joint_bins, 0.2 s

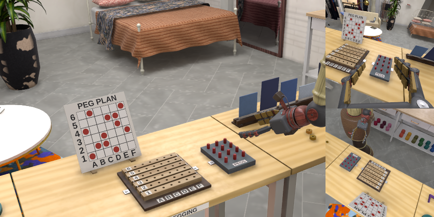R joints -57 -4 46 128 -121 56 -21, 427 245 208, 88 4 -48, 14 -97 17, 94. Torso joints 289. Camera -404 1189 851, 75 -52 -41, -59 -81 -5

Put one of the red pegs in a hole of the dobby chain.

155 134 135 116 105 112 145 104 128
